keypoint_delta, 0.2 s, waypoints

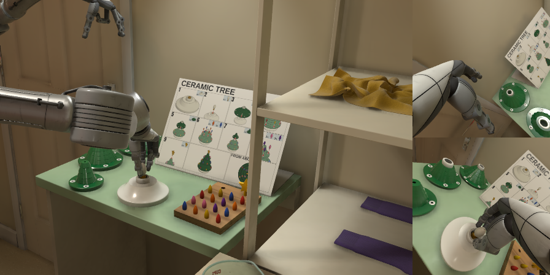R -168 568 1213, 0 100 -2, 22 2 98, 27, tips 15 29 134, 25 72 136, 6 72 135, -11 43 71. L -329 246 1555, 0 100 0, -82 0 -57, 104, tips 9 10 133, 26 -112 135, 6 -113 135, -11 -44 72. Base. Camera 655, 1 36 93, 100 -2 0

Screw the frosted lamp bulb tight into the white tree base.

R503498500513501495483501506t500500500i500500500m500501500r500500500 L500500500t500500500i500500500r500500500
